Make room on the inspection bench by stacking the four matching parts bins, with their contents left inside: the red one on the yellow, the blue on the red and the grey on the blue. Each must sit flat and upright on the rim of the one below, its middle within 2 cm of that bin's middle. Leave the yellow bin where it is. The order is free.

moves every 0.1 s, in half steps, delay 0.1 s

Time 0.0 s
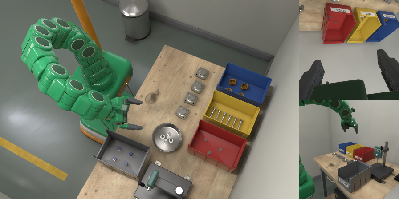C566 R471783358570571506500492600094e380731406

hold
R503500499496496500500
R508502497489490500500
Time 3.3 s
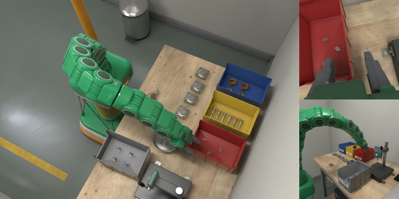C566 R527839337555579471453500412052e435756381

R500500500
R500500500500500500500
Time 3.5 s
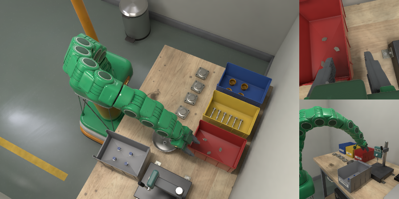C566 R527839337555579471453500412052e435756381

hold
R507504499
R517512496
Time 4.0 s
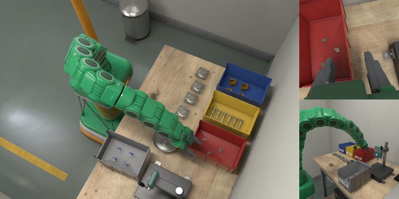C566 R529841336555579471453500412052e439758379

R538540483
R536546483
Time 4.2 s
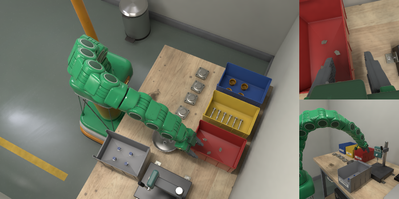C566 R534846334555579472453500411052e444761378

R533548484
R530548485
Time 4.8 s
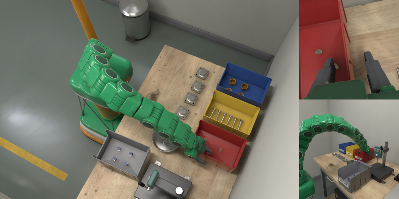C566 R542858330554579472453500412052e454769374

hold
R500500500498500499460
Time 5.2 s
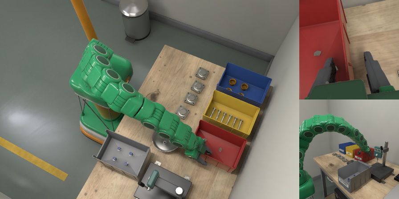C566 R542858330555578471453500412036e454769374

R500500500500500500471
hold
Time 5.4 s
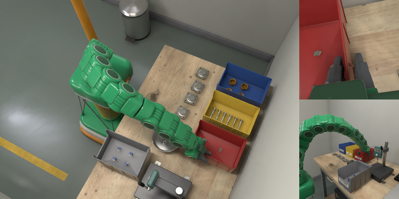C566 R542858330555578471453500412008e454769374

hold
hold
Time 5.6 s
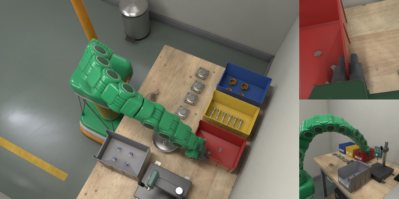C566 R542858330555578472453501412007e453770373

hold
R500486500
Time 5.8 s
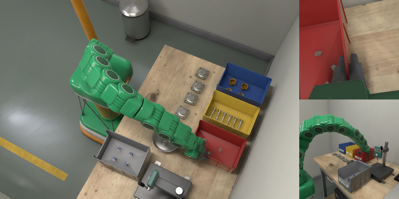C566 R542858330555579472453501412007e453770373

R499470497
R493450495
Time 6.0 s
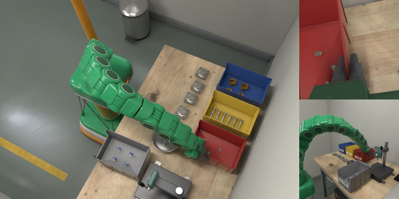C566 R542856330554579471454499411007e454768374

R488434493
R483422488502498496500e455480503
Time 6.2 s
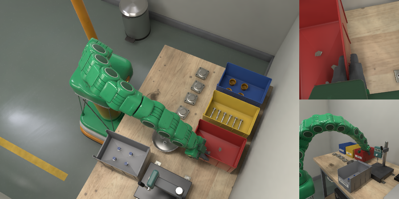C566 R541851329554579471454499411007e450765375

R481414488e455480503
R483406493
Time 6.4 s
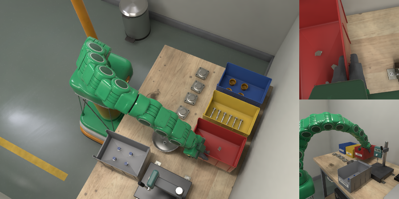C566 R539842328554579472455500411007e445763376

R491402501
R509410524502504496500
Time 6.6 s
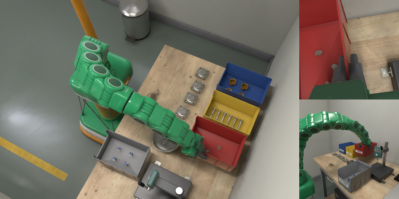C566 R537831327555579472455500411007e443758378

R526422546503506497500
R540448565503506497500
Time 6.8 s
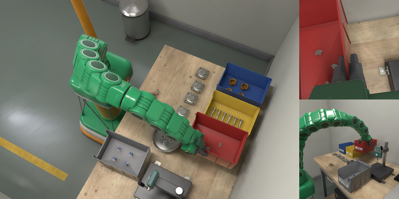C566 R539822331555579472453501412007e445752382

R548474581502506496500
R547496588502506496500
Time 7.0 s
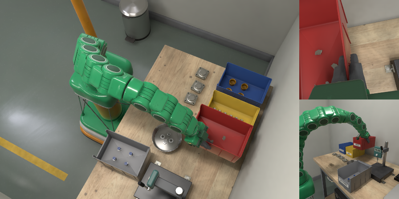C566 R544818339554579471451501413007e449748388

R547506590503504497500
R545508587504506500500
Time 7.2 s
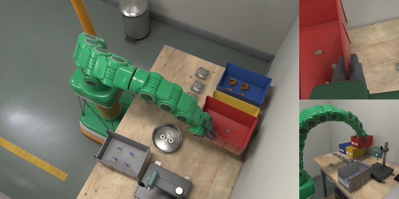C566 R550818351554578469448502414007e454745395

R542508579503506499500
R538508569503504497500
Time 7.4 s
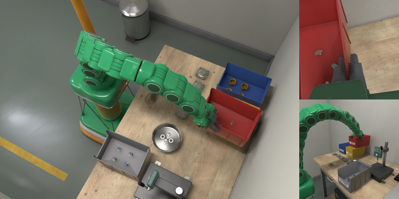C566 R554819357553579468446502416007e460743402

R530510556503502497500
R520512539503502499500e519502521
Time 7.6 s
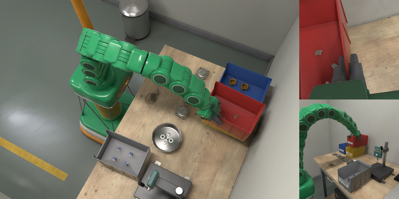C566 R558820364553578468445503416007e463742407

R510514522e511506509
R504506511e504504502
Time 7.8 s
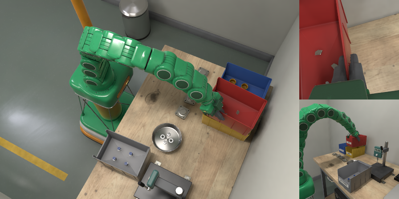C566 R560822368553579468445503417007e465743408

hold
R500498500
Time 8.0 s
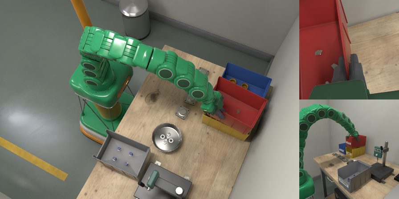C566 R560822369553579468445503417007e465743408

hold
R500500500502500496500
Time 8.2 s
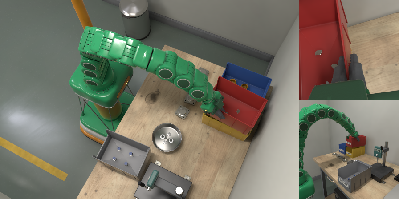C566 R560823369553579468445503417007e465743408

R502508505502502496500
R503516508
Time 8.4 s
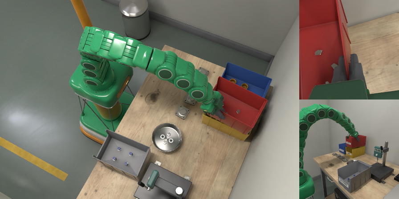C566 R560823369553578468444504417007e466743409

R502520505501502498500
R500522500501502498526
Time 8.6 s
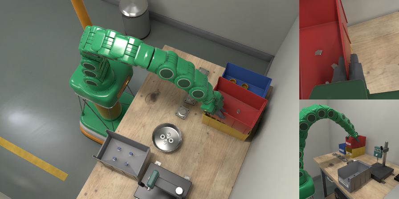C566 R561826370553578467444504418007e467744410

hold
hold
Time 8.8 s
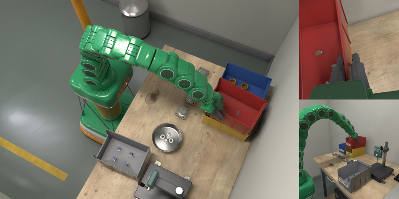C566 R561827369553578467443504418027e467744410

R499502502
hold
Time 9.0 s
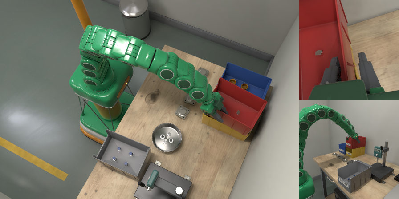C566 R561827370553578467443504418033e467744410

hold
hold
R491488505500500500507
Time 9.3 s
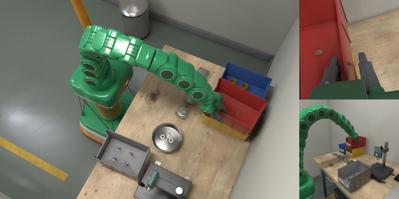C566 R561827370553578467443504418033e467745410

R482474512500500500518
R473460517
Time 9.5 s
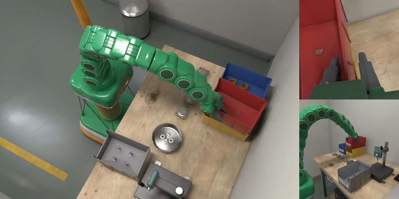C566 R559825371553578467443504418049e465743411

R466446523
R461434531
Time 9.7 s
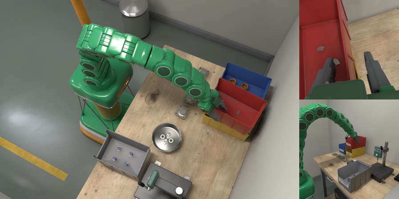C566 R555820373553578467443504418051e460739413

R467430542498498499500
R497444564
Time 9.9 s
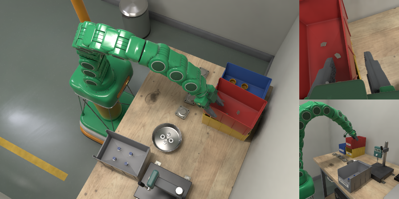C566 R551812378554577467444504417051e454735417

R530466582500498500500
R548480590500496500500
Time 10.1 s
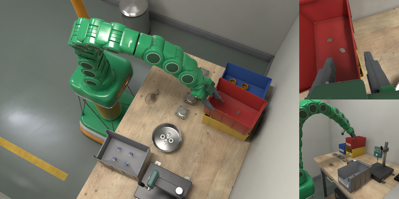C566 R553809384554577467444504417051e456733424

R553484590498496499500e540494559
R554488593498496499500
